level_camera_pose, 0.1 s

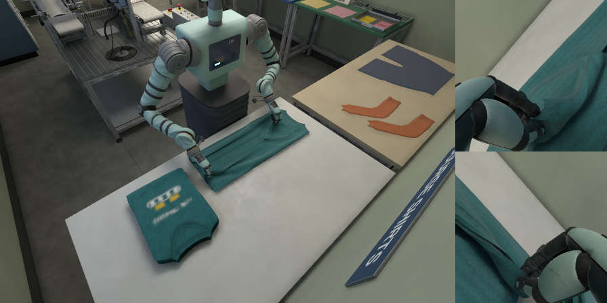R -90 887 570, 16 97 -20, 61 -26 -75, 0, tips 14 35 103, 17 47 106, 5 47 105. L 271 878 922, 10 99 -13, -62 17 77, 0, tips 13 -38 103, 20 -48 105, 4 -48 104. Base. Camera 928, 0 78 62, 100 0 0
R477722392516597480561474425000t500500500i500500500m500500500 L568720480510599487438517577000t500500500i500500500m500500500 B500500500

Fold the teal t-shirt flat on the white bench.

R477722392517596479561473425000t503526486i499478489m499490495 L568720480512598485438519576000t504475486i496520490m500508496
